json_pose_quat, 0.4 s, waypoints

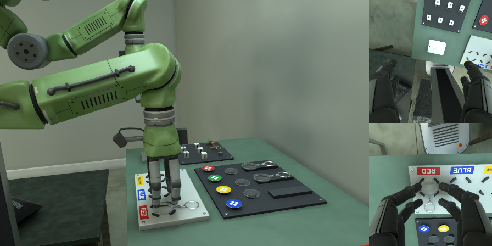R 278 -196 36, 0 0 -100, 17 99 0, 33, tips 19 -24 147, 18 24 147, -18 24 147, -18 -24 147. L 316 154 192, 0 0 -100, 0 -100 0, 126, tips 18 74 147, 18 -74 147, -18 -74 147, -18 74 147. Base. Camera 131 -707 319, 35 90 -25, 93 -37 -3
{"right": {"position": [0.278, -0.196, 0.036], "rotation": [0.001, 0.085, 0.996, 0.000], "gripper": 0.033, "thumb": [0.019, -0.024, 0.147], "index": [0.018, 0.024, 0.147], "middle": [-0.018, 0.024, 0.147], "ring": [-0.018, -0.024, 0.147]}, "left": {"position": [0.316, 0.154, 0.192], "rotation": [0.000, -1.000, 0.000, 0.000], "gripper": 0.126, "thumb": [0.018, 0.074, 0.147], "index": [0.018, -0.074, 0.147], "middle": [-0.018, -0.074, 0.147], "ring": [-0.018, 0.074, 0.147]}, "base": [0.000, 0.000, 0.000]}

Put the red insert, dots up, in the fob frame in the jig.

{"right": {"position": [0.391, -0.105, 0.045], "rotation": [0.000, 0.085, 0.996, 0.000], "gripper": 0.035, "thumb": [0.019, -0.025, 0.147], "index": [0.018, 0.025, 0.147], "middle": [-0.018, 0.025, 0.147], "ring": [-0.018, -0.026, 0.147]}, "left": {"position": [0.317, 0.154, 0.192], "rotation": [0.000, -1.000, 0.000, 0.001]}}
